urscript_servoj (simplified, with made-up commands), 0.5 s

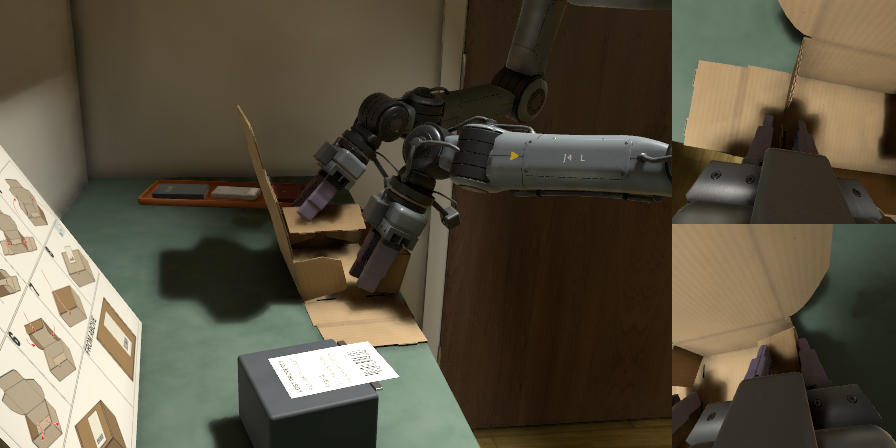R joints 1 13 -32 99 9 -53 24, 522 -93 879, 66 14 -74, 10 -99 -9, 41. L joints 10 25 -49 100 -2 -72 60, 451 109 839, 45 4 -89, 9 -100 0, 32. Torso joints 537. Base. Camera 624 1017 1242, -13 -93 -33, -99 13 2
right: servoj([0.0203, 0.2242, -0.5669, 1.7193, 0.1570, -0.9249, 0.4225])
right: rq_move(143)
left: servoj([0.1662, 0.4305, -0.8610, 1.7515, -0.0316, -1.2633, 1.0508])
left: rq_move(169)
set_torso([0.537])
set_base([0.000, 0.000, 0.0000])

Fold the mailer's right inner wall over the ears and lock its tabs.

right: servoj([0.0204, 0.2228, -0.5682, 1.7155, 0.1574, -0.9252, 0.4227])
right: rq_move(145)
left: servoj([0.1559, 0.4771, -0.9250, 1.8207, 0.0270, -1.2933, 1.0735])
left: rq_move(255)
set_base([0.000, 0.000, 0.0001])
